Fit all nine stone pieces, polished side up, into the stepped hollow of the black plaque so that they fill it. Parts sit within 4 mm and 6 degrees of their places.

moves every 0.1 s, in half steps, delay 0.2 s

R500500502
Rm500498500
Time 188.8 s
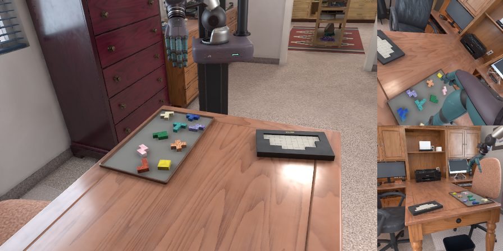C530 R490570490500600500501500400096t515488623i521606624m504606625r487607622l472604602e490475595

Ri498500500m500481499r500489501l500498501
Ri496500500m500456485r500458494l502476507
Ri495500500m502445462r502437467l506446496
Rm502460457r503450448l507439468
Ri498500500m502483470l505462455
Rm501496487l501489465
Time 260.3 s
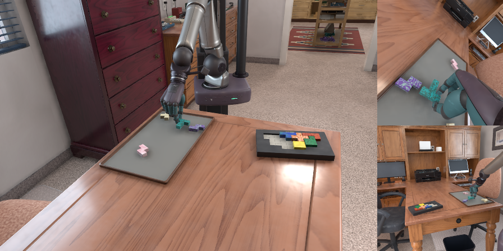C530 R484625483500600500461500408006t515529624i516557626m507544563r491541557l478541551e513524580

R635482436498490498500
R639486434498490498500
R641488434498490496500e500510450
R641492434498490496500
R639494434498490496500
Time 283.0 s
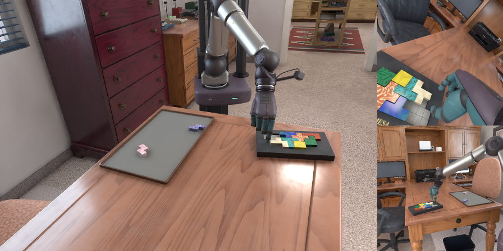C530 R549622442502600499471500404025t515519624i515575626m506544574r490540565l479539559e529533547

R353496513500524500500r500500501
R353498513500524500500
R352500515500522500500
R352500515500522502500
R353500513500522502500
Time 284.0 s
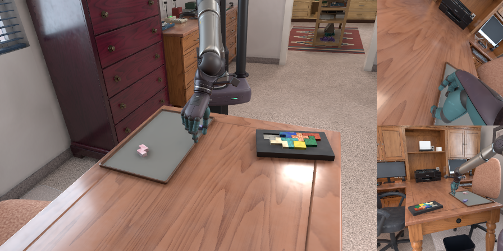C530 R493622446501600500444500417025t515519624i515575626m506544574r490540566l479539559e515533550

R355504513500524502500e451518486
R361506514500522502500
R369508512500522502500
R385510511500522502500
R401510511500520502500
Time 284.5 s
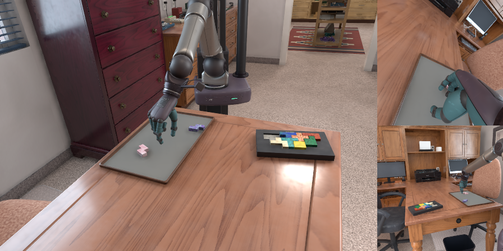C530 R468623447501600500433500426025t515519624i515575626m506544574r490540566l479539559e506536548

R427514509500516500500
R447514506500514500500
R470512504
hold
hold
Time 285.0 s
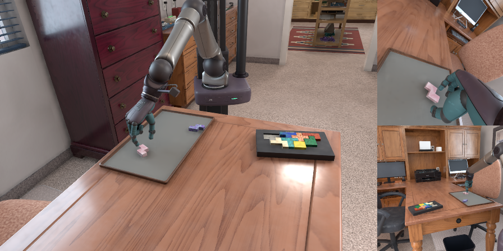C530 R452626448500600500425500434025t515519624i515575626m506544574r490540566l479539559e502539544

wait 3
R500498502
R500504502t500505500i500494500
R500514502
R500522502i500494500
R500524502t500504500i500494500
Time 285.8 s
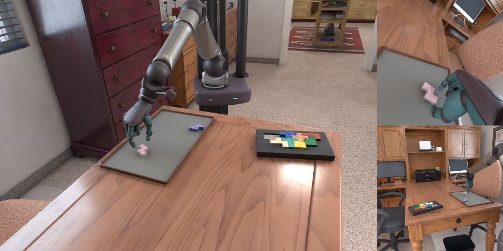C530 R450627448500600500424500435021t515521624i515572626m507544574r490540566l479539559e501540544

R500518500i500494500
Rt499504500i500494500
R502504502t500504500i501494500
Rt500504500i501494500
Rt500504500i501494500
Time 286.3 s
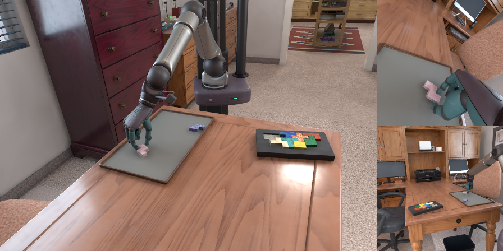C530 R450630448500600500424500435011t515527624i515563626m507544574r490540566l479539559e501541542

Rt500504500i501493500
Rt500503499i500495498
Rt501507498i501492497m500500497r500501498l500501498
Rt501511497i502490496r500500497l501500497
Rm500500497r500500497l501500497
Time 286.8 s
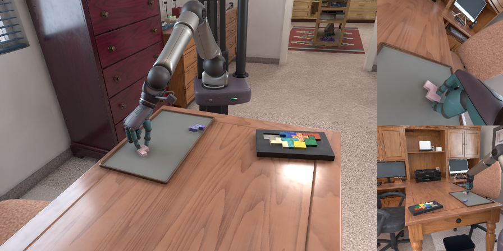C530 R451630448500600500424500435007t515529625i516558626m507544574r490540566l479539559e501541542

Rt501512497i502489496m500500497r500500497l501501497
Rt501511497i501489496m500500497r500500497l501500498
Rm500500497r500500497l500500498
Rm500500497r500500497l500500498
hold
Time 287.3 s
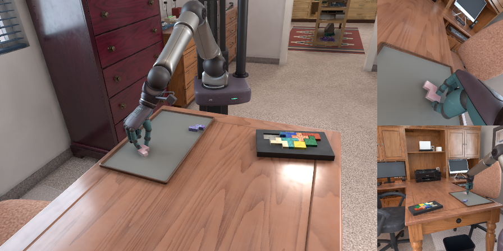C530 R451631448500600500424500435006t515530624i516557626m507544569r490540561l479540555e501541542

Rm500500497r500501497l500501498
hold
Rm500500497l500501498
hold
Rm500501498r499501499l500501499
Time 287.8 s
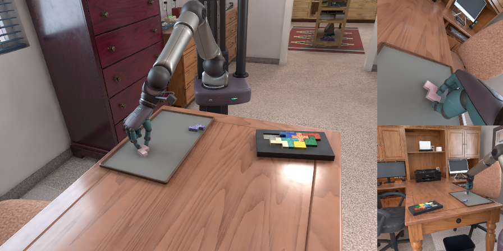C530 R451631448500600500424500435006t515530624i516557626m507544564r490541557l478541551e501541542

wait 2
R506482500r500502499
R516468501500496500500
R544458503500490500500
R574458506500484500500
R606464506498478500500
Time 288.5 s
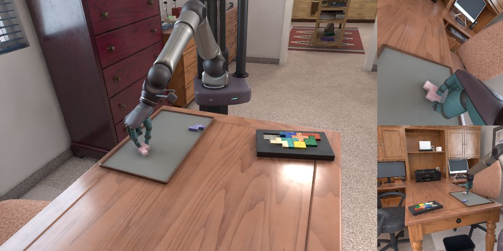C530 R453627448500600500425500434006t515530624i516557626m507545563r490543556l478542551e502539544

R630470504498474500500
R644476505498474498500
R652482505500474498500
R654484508500474498500e540474533
R656488508500474498500e538478531
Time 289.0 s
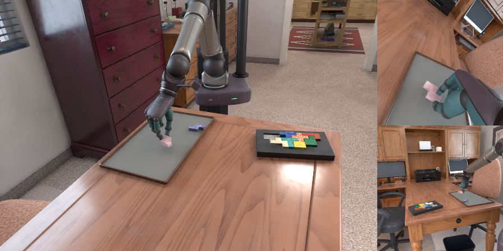C530 R476622449501600499436500423006t515530624i516557626m507545563r490543556l478542551e511533551

R656490508498476498500e536482527
R654492506498476498500
R654494506498476498500
R654496508500476498500
R656498508500476498500
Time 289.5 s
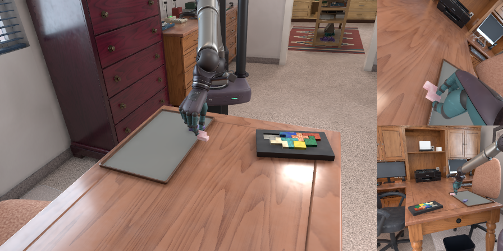C530 R508620451502600499451500413006t515530624i516557626m507545563r490543556l478542551e518529556

R656498508500476498500
R654500506500476498500
R652502505500476496500
R648504507500474496500
R642504507498474496500
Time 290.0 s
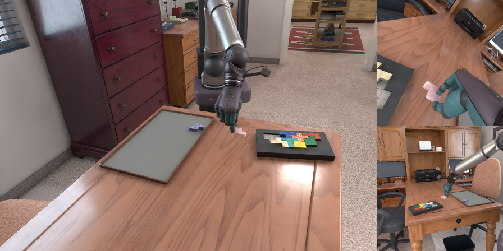C530 R535620452503600499463500407006t515530624i516557626m507545563r490543556l478542551e525529557

R626504505498476498500
R606506506498478498500
R580508504500482498500
R556512504500486498500e503508484
R532510502500490498500
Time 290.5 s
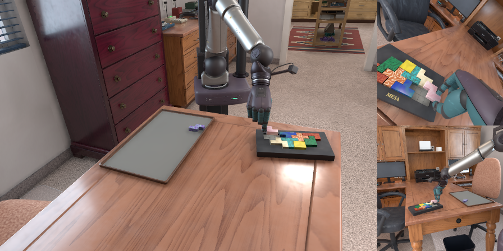C530 R559622453504600499478500402006t515530624i516557626m507545563r490543556l478542551e530530555

hold
hold
R500498502
hold
hold
hold
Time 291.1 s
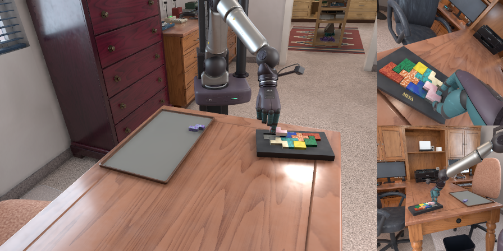C530 R563623453505600500483501402006t515530624i516557626m507545563r490543556l478542551e529531553

hold
R496498502
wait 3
R496500502498496500500
R496504502
R496506502
R496508502500498500500
R498510502
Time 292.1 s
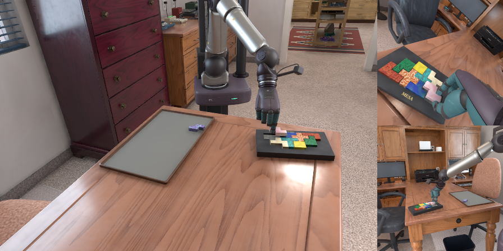C530 R563623453505600499484500401006t515530624i516557626m507545563r490543556l478542551e529531553

R498512502
R498512502
R500510502500502500500
R502506502500504500500
R504504502500506500500
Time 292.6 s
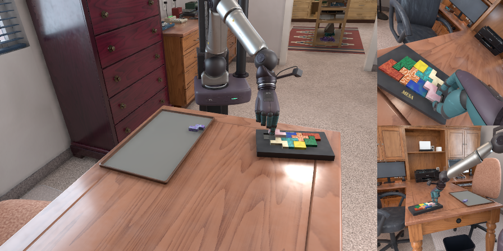C530 R563626453505600499484500401006t515530624i516557626m507545563r490543556l478542551e529531552

hold
hold
hold
hold
Rt501508498i501492498
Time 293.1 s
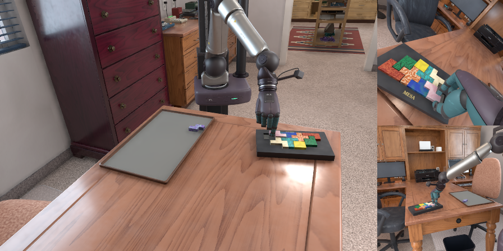C530 R563627453505600499482500402006t515530624i516557626m507545563r490543556l478542551e531531552

R498500502t500503499i500497499
Rt500499500i500501500
Rt500497500i500503500
Rt500496500i499504500
hold
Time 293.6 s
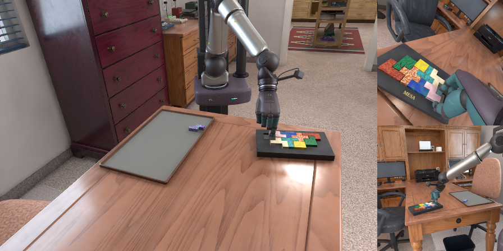C530 R563627453505600499482500402008t515529624i516559626m507545563r490543556l478542551e531531552

Rt501500500i499505499m500499504r500498504l500499503
R498496502t501502500
R498486502t500502500m500499508r500498507l501498506
R498474502i500501500m500500505r500500504l500499503
R500468502m499501504r500500504l500500503
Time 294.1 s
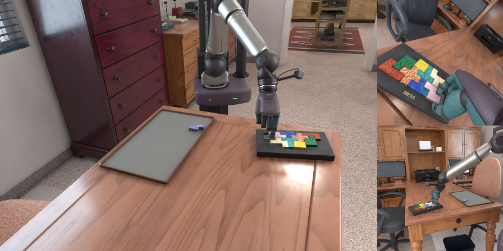C530 R563627453505600499482500402012t515527624i515565625m507544566r490541559l478541554e531531552

R500470502m499500502l500500502
Rm500500502r500500502
R498488502m500500502r500500502
Rm500500502l501500501
Rm500500502r500499501
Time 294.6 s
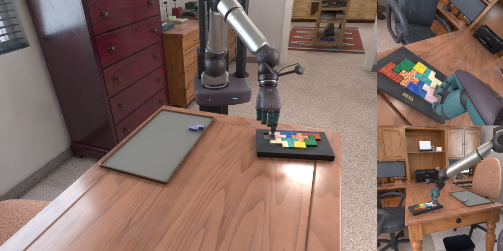C530 R563622453505600499482500402012t515528624i515566625m506544572r490541565l478540558e530530554

hold
Rl500499501
R496498502500498500500t500494500i500506500
R485496507500488500500t500484500i500516500
R469494512500476500500
R444494520500464500500
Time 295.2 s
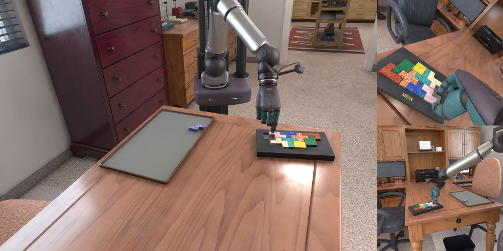C530 R563622453505600500483500401022t515521624i515573625m506544574r490540566l478539560e529530554

R426496527500452500500
R407498531500446502500
R395498536500440502500e407496535
R385498539498438502500e405500537
R377498541498434502500e405504537
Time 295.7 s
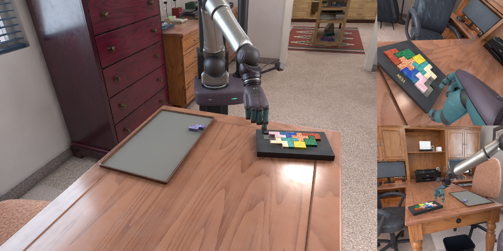C530 R549622458504600502512501401036t515512624i515582625m506544574r490540566l478539560e516529559

R372498543496434502500e395514534
R368500544496432502500e383526531
R368500546496430500500e375536529
R366502546496430500500e376546525
R370504544498430500500e382552519
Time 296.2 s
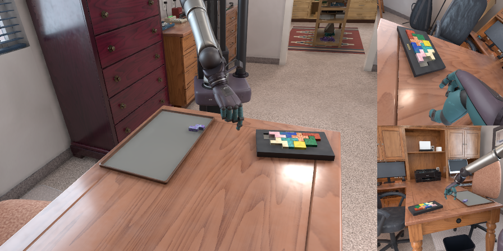C530 R525622466501600502553501415036t515512624i515582625m506544574r490540566l478539560e496531565

R376506543498434502500
R391508538498438502500
R405512533498442502500
R428516527498450500500
R448518520498460500500
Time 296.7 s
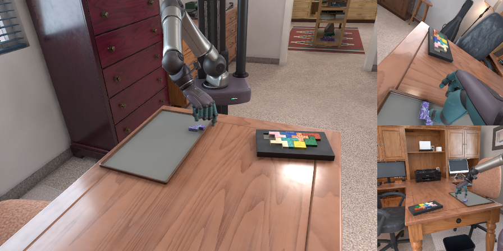C530 R503623473500600501583500445036t515512624i515582625m506544574r490540566l478539560e476541567

R469516514500472500500
hold
R494504504
hold
hold
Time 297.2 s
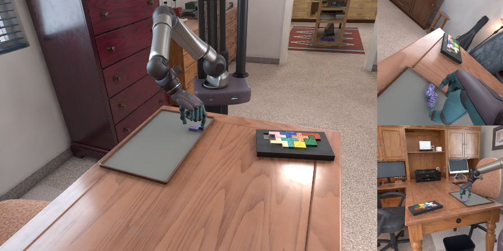C530 R496626475500600500592500462036t515512624i515582625m506544574r490540566l478539560e470546566

hold
hold
hold
R502500502
R504500502
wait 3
R500510502t500504500i500498500
R500520502t500506500i500495500
R500526502i500495500
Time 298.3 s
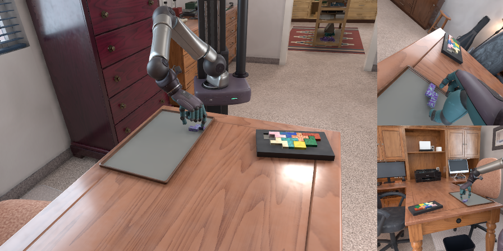C530 R496626475500600500592500462036t515512624i515582625m506544574r490540566l478539560e470547565

R500522502t500504500i500495500
R502514500t500504500i500495500
Ri500495500
Rt500504500i500496500
R500500502t500504500i500496500
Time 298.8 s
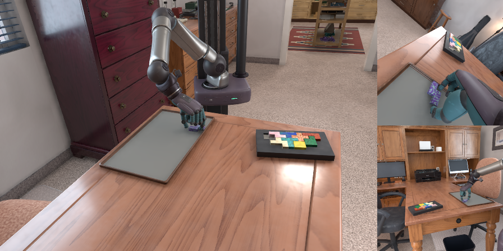C530 R496630475500600500592500462025t515519624i515574625m506544574r490540566l478539560e469548564

Rt500504500i500496500
Rt500504500i500496500
Rt500502499i500497499
Rt501507498i501493498m500500498r500500498l501501498
Rt501512497i502488497m500500497r500500497
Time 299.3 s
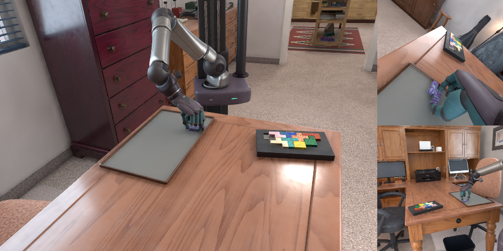C530 R496631475500600500592500462019t515523624i515570625m506544574r490540566l478539560e469548564

Rm500500497r500500497l501500497
Rm500500497r500500497l501500497
Rt501512498m500500497r500500497
R502496502m500500497r500500497l500500498
R504482500500502500500m500500497r500500497l500500498
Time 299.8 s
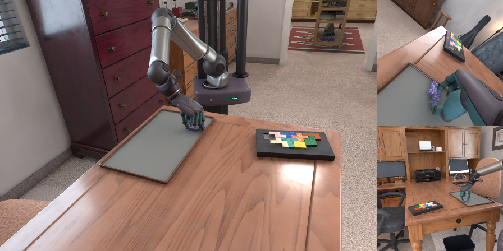C530 R496631475500600500592500462018t515523624i516569625m506544570r490540561l479539555e469548564

R510468499500508500500
R531456490500526500500m500500497r500501497l500501498
R555456482500542500500
R582460470500558500500m500500497l500501498
R601468463500566500500
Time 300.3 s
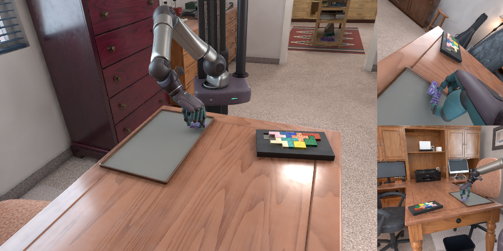C530 R499626474500600501588500453018t515524624i516569625m507544565r490540557l479540552e473544566

R615474459500570500500m500501498r500501499l500501499
R622480455500572500500
R628486453500572500500
R630490454498572498500r499502499
R628492455498570498500e622468475
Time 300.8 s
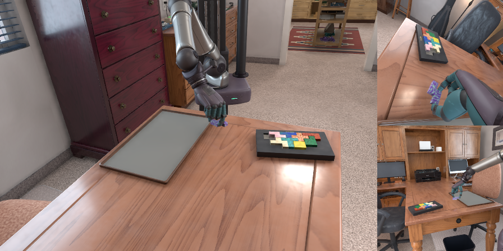C530 R520621466500600502559501419018t515524624i516569625m507545563r490541556l478541551e493533565

R622494457498568498500e612480472
R615496459498566498500e605490468
R611498458498566498500e603496464
R603500462496562498500e607502466
R593502467496560500500
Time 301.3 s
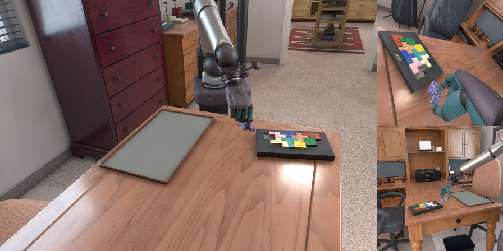C530 R543621458502600502518501402018t515524624i516569625m507545563r490543556l478542551e514529560

R572506475496552500500
R554510482498544500500
R533510490498530500500
R516506495
hold
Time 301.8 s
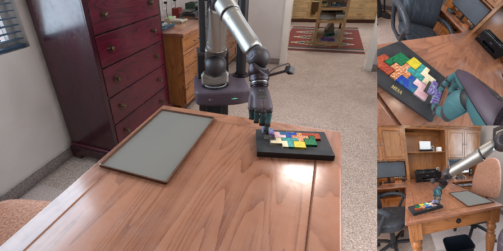C530 R557623453502600500485500401018t515524624i516569625m507545563r490543556l478542551e530530555

hold
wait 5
R496498502
hold
hold
hold
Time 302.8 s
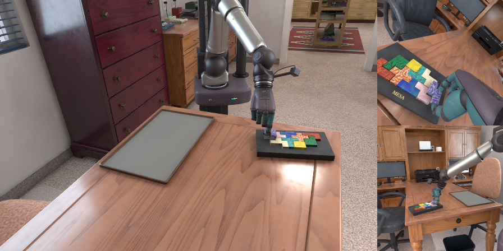C530 R558623452502600499482500402018t515524624i516569625m507545563r490543556l478542551e532530554

hold
R498500504500502500500
R498502504500504498500
R498504504
R498506504
R498508502
R498510502
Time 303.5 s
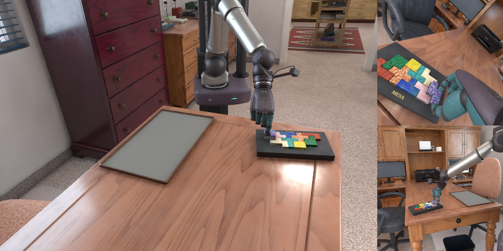C530 R558624453503600500481500402018t515524624i516569625m507545563r490543556l478542551e532530554

R500512502
R500512502
R500510502
hold
hold
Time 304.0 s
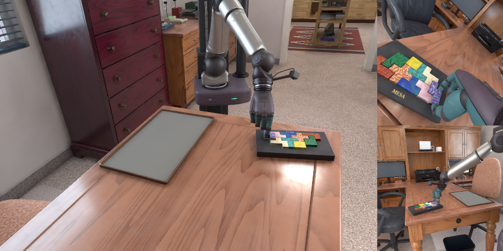C530 R558626453503600500481500402018t515524624i516569625m507545563r490543556l478542551e533531553

R500498502500502500500
R500498502t502512498i500489498
hold
hold
hold
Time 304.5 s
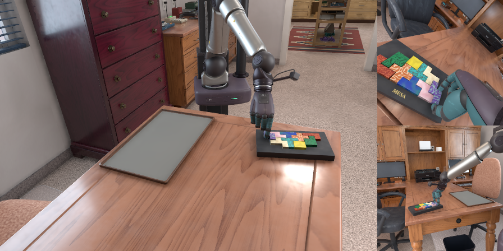C530 R558627453503600500480500402018t516524624i515569625m507545563r490543556l478542551e533531553

Rt502510498
R498500500t501505499i501495499
Rt500499500i500501500
Rt500498500i500503500
Rt500496500i500504500
R498496502t500487500i500513500m500499504r500499502l500499502
R498482502t500477500i500522500m500498507r500498506l501497503
R498462504t500472499i500527499m500498507r500499505l501498505
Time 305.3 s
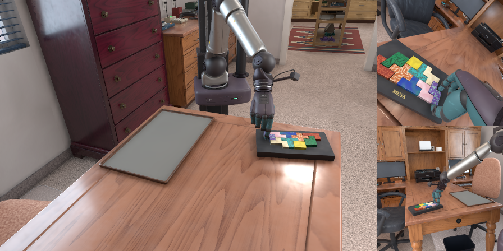C530 R558627453503600500480500402027t516518625i515576626m507544564r490543556l478541551e533531553

R497438508t500478498i501520498m500500506r500499503
R497418514i501511498m500501505r500500502l500500502
R496402522r500500502l500500502
R494392526r500500502
R494396528r500500502l501500502
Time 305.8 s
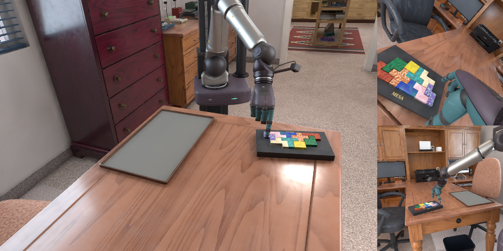C530 R558616454503600499480500402071t515489623i515606624m507544574r490541562l478539557e531529558

R494406526r500500502
R494424522r500500502l500500502
R495442518
R495462512r500499501l500500501
hold
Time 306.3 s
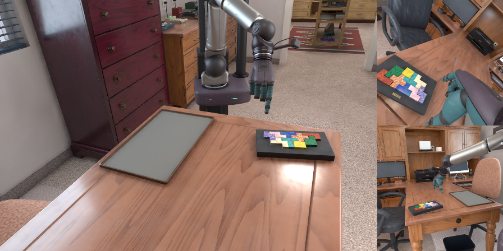C530 R557599458503600499480500402071t515488623i515606624m506544574r490541565l478539559e529525567

R498490504
hold
hold
hold
hold
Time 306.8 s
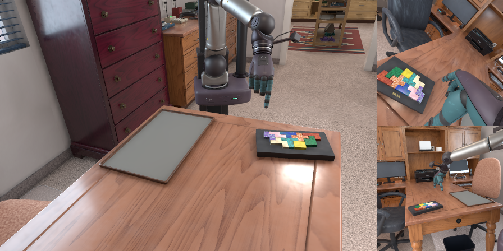C530 R557597459503600500480500402071t515488623i515606624m506544574r490540566l478539560e528525568

hold
hold
hold
hold
hold
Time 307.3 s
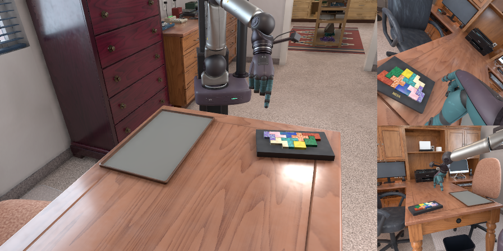C530 R557597459503600500480500402071t515488623i515606624m506544574r490540566l478539560e528525568

hold
hold
hold
hold
hold
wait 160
done
